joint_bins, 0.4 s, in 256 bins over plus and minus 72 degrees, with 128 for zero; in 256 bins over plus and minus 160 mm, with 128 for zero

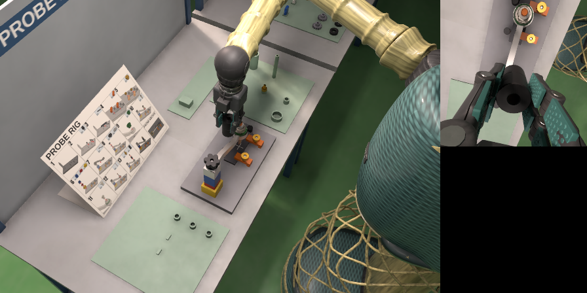R joints 99 33 93 118 100 92 6, 597 4 301, 0 2 -100, -98 19 0, 34. Torso joints 748. Base. Camera 401 727 1281, 16 -53 -83, -95 -31 1

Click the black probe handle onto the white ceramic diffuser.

125 146 126 137 124 127 119 53 128 128 128 128
